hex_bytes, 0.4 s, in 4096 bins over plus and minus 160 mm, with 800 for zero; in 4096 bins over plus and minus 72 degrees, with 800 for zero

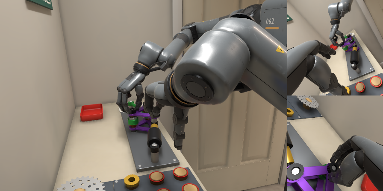R -59 290 732, 0 100 0, -85 0 -53, 23, tips 13 22 123, 25 62 125, 6 62 125, -14 42 57. L 37 205 424, -12 94 31, 35 33 -88, 96, tips 17 13 122, 29 -106 123, 6 -107 125, -13 -40 67. Base. Camera 395, -2 31 95, 100 5 0

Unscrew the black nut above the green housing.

8008008008008008008F481D78A8018118C48058008AA8048017FA8457FC8018038008008000008008008008008008008008008008008008008018007FE
